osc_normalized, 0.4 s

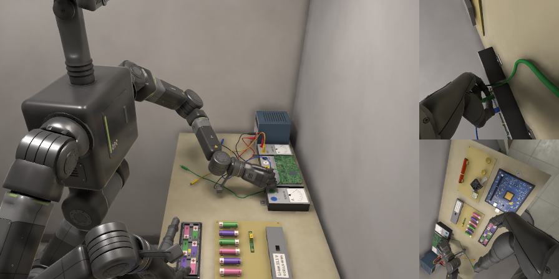R 301 -265 251, 19 94 -29, 23 -33 -92, 96, tips 15 -12 123, 21 106 124, 4 106 125, -13 107 122, -28 104 102. L 521 272 54, 65 67 -37, -72 69 0, 0, tips 16 -37 106, 18 -56 109, 6 -45 63, -10 -43 56, -22 -42 51. Base. Camera 441 -748 835, -13 84 -52, 99 16 1

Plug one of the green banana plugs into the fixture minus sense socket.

[0.002, 0.003, 0.000, 0.000, 0.000, 0.000, -1.00, 0.000, 0.000, 0.000, 0.000, 0.000, 0.000, 0.000, 0.000, 0.000, 0.000, 0.000, 0.000, 0.000, 0.000, 0.000, 0.029, -0.006, 0.068, -0.004, -0.016, 0.002, 1.00, 0.000, 0.000, 0.000, 0.000, 0.000, 0.000, 0.000, 0.000, 0.000, 0.000, 0.000, 0.000, 0.000, 0.000, 0.000, 0.000, 0.000, 0.000]
